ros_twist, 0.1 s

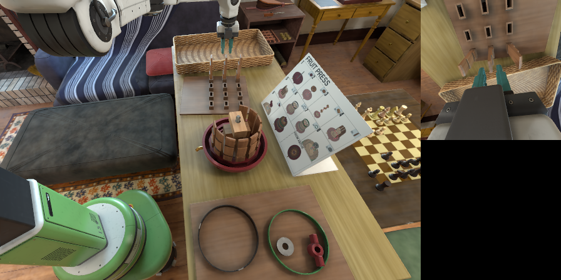R 900 250 194, 0 0 -100, -84 54 0, 26. Base. Camera 330 -452 705, 32 48 -82, 82 -57 -1

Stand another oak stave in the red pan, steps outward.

twist: {linear: {x: 0.002, y: 0.002, z: -0.054}, angular: {x: -0.01, y: 0.01, z: -0.09}}
gripper: {position: 0.026}
cmd_vel: {linear: {x: 0.000, y: 0.000}, angular: {z: 0.00}}
